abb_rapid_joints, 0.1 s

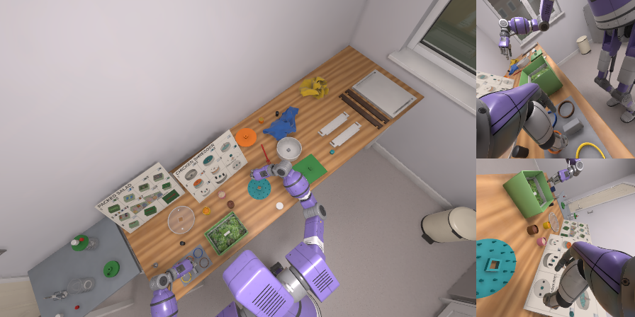R joints 53 45 -4 91 76 -79 -82, 569 -327 187, 58 -10 -81, 17 98 0, 32, tips 16 14 124, 15 79 126, 6 44 74, -10 40 66. L joints 41 63 -23 100 101 -83 -71, 393 289 78, 0 -1 -100, 0 100 -1, 33, tips 15 -14 124, 15 -80 126, 6 -43 74, -10 -40 66. Torso joints 480. Base. Camera 202 -55 1471, 36 -17 -92, -61 -79 -9
T_ROB_R: MoveAbsJ [53.1,45.1,-4.3,91.3,75.9,-79.4,-82.3], vmax, fine, tool0;
T_ROB_R: g_MoveTo 32.1;
T_ROB_R: Set_thumb [15.6,14.3,124.4];
T_ROB_R: Set_index [14.8,79.1,125.6];
T_ROB_R: Set_middle [6.2,43.7,73.8];
T_ROB_R: Set_ring [-9.9,40.2,66.0];
T_ROB_L: MoveAbsJ [41.2,63.0,-22.8,100.3,100.7,-82.6,-71.3], vmax, fine, tool0;
T_ROB_L: g_MoveTo 32.8;
T_ROB_L: Set_thumb [14.7,-13.7,124.4];
T_ROB_L: Set_index [14.8,-79.5,125.5];
T_ROB_L: Set_middle [6.0,-43.4,74.0];
T_ROB_L: Set_ring [-9.8,-40.2,65.7];
Set_torso [480.1];
Set_base [0.0,0.0,0.0];

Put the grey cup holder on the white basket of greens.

T_ROB_R: Set_thumb [15.6,13.9,124.4];
T_ROB_R: Set_index [14.8,78.9,125.6];
T_ROB_R: Set_middle [6.2,43.7,73.9];
T_ROB_R: Set_ring [-9.9,40.3,65.8];
T_ROB_L: MoveAbsJ [39.9,62.4,-23.3,99.4,99.7,-81.4,-72.8], vmax, fine, tool0;
T_ROB_L: g_MoveTo 25.4;
T_ROB_L: Set_thumb [14.7,-18.7,124.4];
T_ROB_L: Set_index [14.8,-74.5,125.5];
T_ROB_L: Set_middle [6.0,-43.4,74.1];
T_ROB_L: Set_ring [-9.9,-40.6,65.0];
Set_base [-0.1,0.0,0.0];
